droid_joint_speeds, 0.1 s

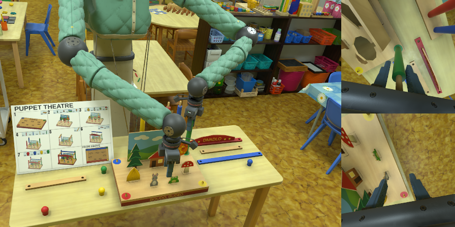R joints 70 10 -89 52 -104 75 -37, 965 3 182, 0 0 -100, 98 -18 0, 50. L joints 63 45 -87 102 67 -78 105, 728 201 200, 0 0 -100, -71 70 1, 34. Torso joints 911. Camera 1790 -391 1006, -77 35 -53, 35 93 11

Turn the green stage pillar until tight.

[0.00, 0.00, 0.00, 0.00, 0.00, 0.00, 0.00, 0.54, -0.01, 0.00, 0.01, 0.01, -0.01, -0.01, 0.10, 0.69, 0.000]
